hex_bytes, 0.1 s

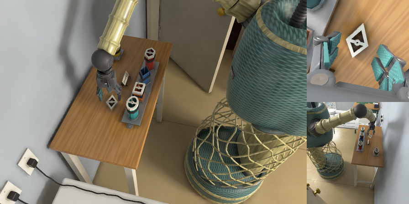R -194 908 714, 0 100 0, -100 0 -4, 74. Base. Camera 1811, 1 80 60, 100 -1 0

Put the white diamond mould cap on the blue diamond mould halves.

800800800800800800569800800800
